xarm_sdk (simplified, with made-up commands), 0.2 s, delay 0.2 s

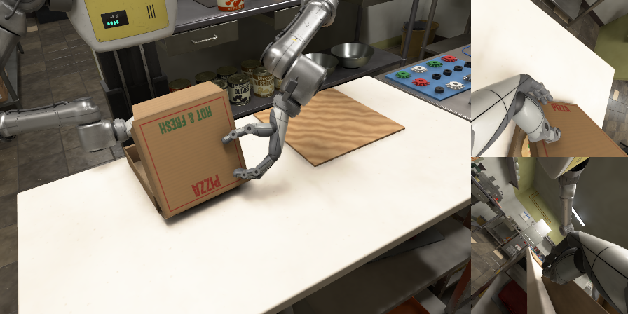R 305 19 34, 23 75 -62, -13 65 75, 0, tips 18 47 133, 25 58 135, 6 54 134, -11 55 131. L 615 53 110, -35 -90 -25, -52 -3 85, 60, tips 12 -13 134, 25 -89 136, 7 -89 135, -12 -92 131. Base. Camera 1192 -208 579, -73 34 -60, 47 88 -8
right.set_servo_cartesian([305.0, 18.6, 33.6, 129.5, 14.2, 174.8])
right.set_gripper_position(0)
right.move_thumb(18.0, 46.8, 133.1)
right.move_index(25.4, 57.7, 135.3)
right.move_middle(6.0, 54.2, 134.4)
right.move_ring(-11.1, 54.8, 130.9)
left.set_servo_cartesian([615.5, 53.1, 109.9, 106.3, -27.4, -28.9])
left.set_gripper_position(495)
left.move_thumb(12.3, -12.7, 134.3)
left.move_index(24.6, -89.4, 135.7)
left.move_middle(6.8, -89.4, 135.5)
left.move_ring(-12.2, -92.1, 131.2)
base.move(0.0, 0.0, 0.0)

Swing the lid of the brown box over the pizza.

right.set_servo_cartesian([307.3, 19.1, 32.9, 129.6, 14.2, 174.7])
right.move_thumb(18.7, 48.2, 133.0)
right.move_index(24.6, 55.1, 134.4)
right.move_middle(6.0, 54.0, 134.3)
right.move_ring(-10.9, 55.8, 131.5)
left.set_servo_cartesian([615.1, 53.7, 104.4, 106.1, -26.8, -28.8])
left.set_gripper_position(769)
left.move_thumb(9.0, 9.6, 132.0)
left.move_index(24.6, -105.0, 135.7)
left.move_middle(6.8, -105.2, 135.5)
left.move_ring(-17.2, -110.0, 130.2)
base.move(0.1, 0.1, 0.0)
